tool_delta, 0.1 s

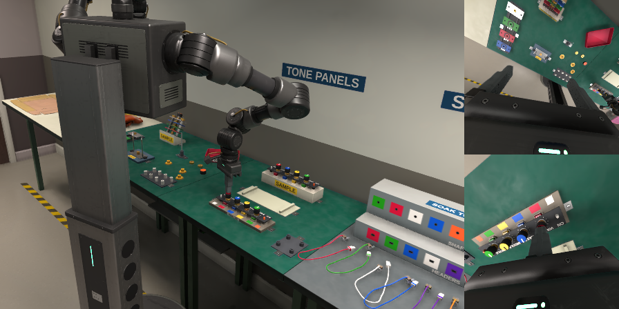R 7 699 1348, 0 100 0, -50 0 86, 0. L -430 257 1892, 0 100 0, 88 0 -47, 110. Base. Camera 778, 1 38 93, 100 -3 0

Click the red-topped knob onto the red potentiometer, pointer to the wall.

R499500510500500500500 L500500500 B500500500
